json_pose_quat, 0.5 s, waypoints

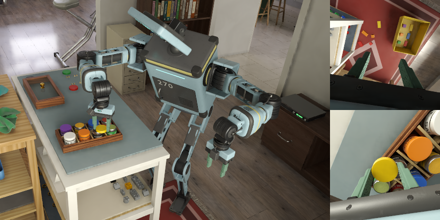R 579 -129 105, 1 1 -100, 31 -95 -1, 52. L 549 434 117, 0 -1 -100, 32 95 -1, 62. Base. Camera 1647 701 1072, -76 -37 -53, -48 87 9
{"right": {"position": [0.579, -0.129, 0.105], "rotation": [0.005, -0.988, -0.157, -0.005], "gripper": 0.052}, "left": {"position": [0.549, 0.434, 0.117], "rotation": [0.002, -0.161, -0.987, 0.003], "gripper": 0.062}, "base": [0.000, 0.000, 0.000]}

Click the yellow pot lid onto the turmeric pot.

{"right": {"position": [0.585, -0.236, 0.104], "rotation": [0.003, -0.988, -0.157, -0.003], "gripper": 0.042}, "left": {"position": [0.549, 0.435, 0.117]}}
